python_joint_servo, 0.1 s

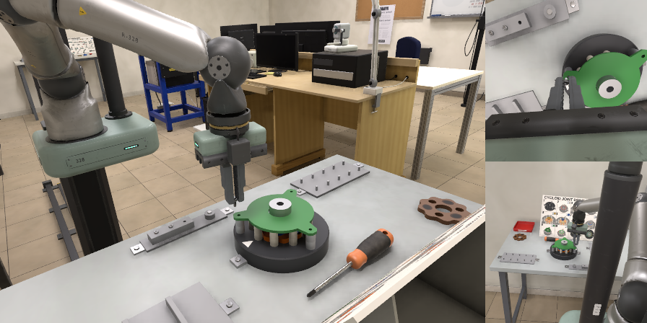R joints 17 59 55 81 -50 67 -124, 631 148 106, -1 0 -100, 21 98 0, 8. Torso joints 572. Base. Camera 1055 -118 389, -76 51 -40, 58 81 -6
arm.servo_j([0.303, 1.026, 0.963, 1.409, -0.867, 1.167, -2.157])
arm.gripper.move(0.008)
torso.move(0.572)
base.move(0.000, 0.000, 0.000)

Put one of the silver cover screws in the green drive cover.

arm.servo_j([0.289, 1.054, 0.957, 1.392, -0.890, 1.153, -2.210])
arm.gripper.move(0.000)
